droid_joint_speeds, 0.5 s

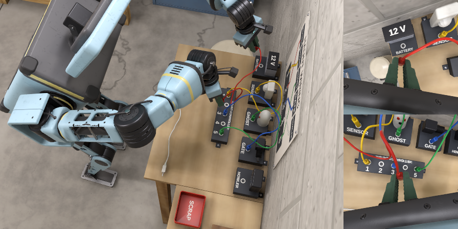R joints 149 6 -109 82 96 -78 50, 590 -5 138, 38 -10 -92, 35 -90 25, 12. L joints 146 34 -113 79 95 -73 15, 673 247 138, 37 6 -93, -43 -87 -22, 12. Torso joints 345. Base. Camera 599 -683 1412, -11 42 -90, 97 23 -2

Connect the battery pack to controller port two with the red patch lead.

[-0.09, -0.14, -0.16, 0.10, -0.48, 0.39, 1.00, 1.00, -0.20, 0.13, -0.01, 0.12, -0.37, 0.57, 0.69, 1.00, 0.003, 0.000, 0.000, 0.000]
